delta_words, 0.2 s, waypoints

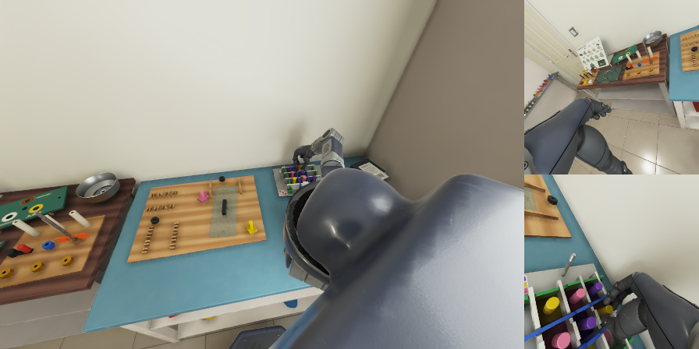R 191 625 708, 1 100 1, -68 -1 73, 13, tips 15 31 124, 24 60 125, 6 59 125, -10 43 56, -22 42 51. L -497 318 -193, 0 100 0, 79 0 -62, 96, tips 15 12 123, 21 -106 124, 4 -106 125, -13 -107 122, -28 -104 102. Base. Head -52 44. Camera 692, 0 70 72, 100 0 0

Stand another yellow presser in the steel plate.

R left 3 up 20 near 4 tipaway 0 open 6t500498500i500503500m500505501r500499501l501499501 L right 0 B500500500
